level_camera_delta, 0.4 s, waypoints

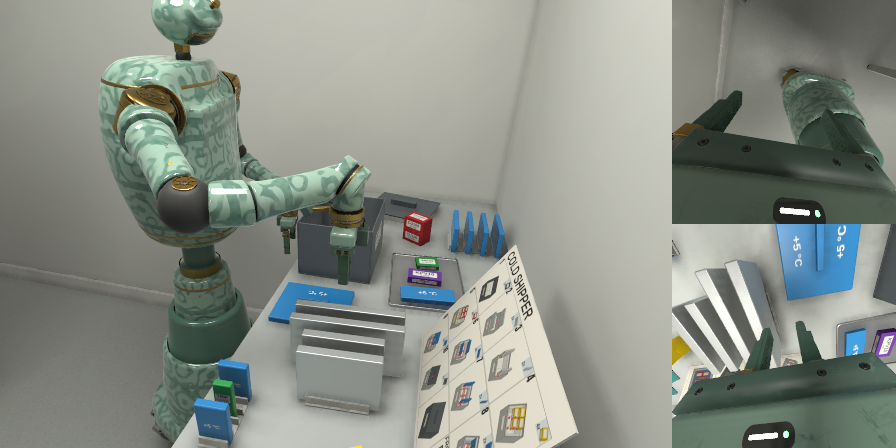R 27 466 724, 0 100 0, 17 0 99, 33. L -160 734 1347, -1 100 0, -8 0 -100, 110. Base. Camera 1498, 1 44 90, 100 -2 0

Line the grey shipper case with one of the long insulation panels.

R512521450500500500500 L500500500 B500500500
